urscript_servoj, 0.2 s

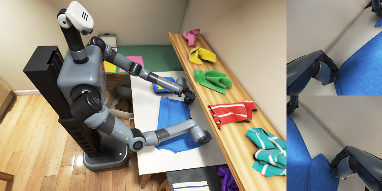R joints 36 22 -17 60 30 -53 2, 722 -263 818, 1 0 -100, 98 20 1, 0, tips 16 39 124, 24 56 125, 6 55 125, -13 53 121. L joints 52 7 -38 41 27 -45 17, 744 48 817, 1 1 -100, -95 32 -1, 3, tips 16 -36 124, 24 -55 125, 6 -55 125, -13 -53 121. Torso joints 694. Base. Camera 240 -573 1721, 13 63 -77, 99 -14 5
servoj([0.6234, 0.3834, -0.2994, 1.0469, 0.5157, -0.9170, 0.0266]) # right
rq_move(255) # right
set_thumb([0.016, 0.039, 0.124]) # right
set_index([0.024, 0.056, 0.125]) # right
set_middle([0.006, 0.055, 0.125]) # right
set_ring([-0.013, 0.053, 0.121]) # right
servoj([0.9066, 0.1230, -0.6618, 0.7194, 0.4729, -0.7778, 0.3032]) # left
rq_move(248) # left
set_thumb([0.016, -0.036, 0.124]) # left
set_index([0.024, -0.055, 0.125]) # left
set_middle([0.006, -0.055, 0.125]) # left
set_ring([-0.013, -0.053, 0.121]) # left
set_torso([0.694])
set_base([0.000, 0.000, 0.0000])

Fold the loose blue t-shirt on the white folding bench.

servoj([0.6168, 0.3840, -0.2995, 1.0451, 0.5174, -0.9159, 0.0236]) # right
set_thumb([0.017, 0.044, 0.124]) # right
set_index([0.023, 0.050, 0.125]) # right
set_middle([0.006, 0.050, 0.125]) # right
set_ring([-0.013, 0.048, 0.121]) # right
servoj([0.8957, 0.1258, -0.6619, 0.7258, 0.4712, -0.7786, 0.3039]) # left
rq_move(255) # left
set_thumb([0.016, -0.042, 0.124]) # left
set_index([0.023, -0.049, 0.125]) # left
set_middle([0.006, -0.050, 0.125]) # left
set_ring([-0.012, -0.048, 0.121]) # left
set_base([0.000, 0.000, 0.0001])
